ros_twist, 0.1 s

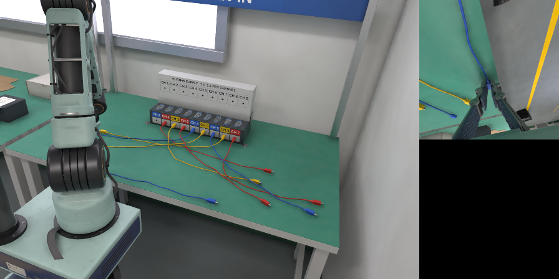R 323 319 28, 1 50 -86, -100 2 0, 11. Base. Camera -407 -434 674, 82 26 -50, 34 -94 6

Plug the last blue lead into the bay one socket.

twist: {linear: {x: 0.009, y: -0.036, z: 0.128}, angular: {x: 0.00, y: -0.07, z: -0.48}}
gripper: {position: 0.000}
cmd_vel: {linear: {x: 0.000, y: 0.000}, angular: {z: 0.00}}
